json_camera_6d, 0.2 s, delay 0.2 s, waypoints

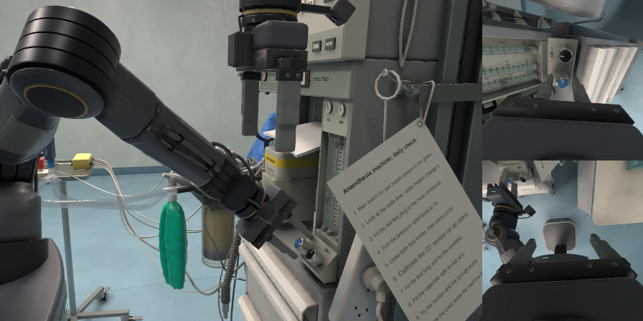R 29 -34 443, -2 98 21, 29 21 -93, 110. L 113 162 711, 70 62 35, -65 76 -3, 38. Camera 360, 2 -98 -21
{"right": {"position": [0.029, -0.034, 0.443], "rotation": [0.957, -0.039, 0.286, 0.288, 0.207, -0.935], "gripper": 0.110}, "left": {"position": [0.113, 0.162, 0.711], "rotation": [0.288, 0.206, -0.935, -0.653, 0.757, -0.035], "gripper": 0.038}}

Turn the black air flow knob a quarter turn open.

{"right": {"position": [0.030, -0.034, 0.443], "rotation": [0.957, -0.040, 0.286, 0.288, 0.207, -0.935], "gripper": 0.110}, "left": {"position": [0.099, 0.150, 0.700], "rotation": [0.513, -0.089, -0.854, -0.495, 0.782, -0.379], "gripper": 0.038}}
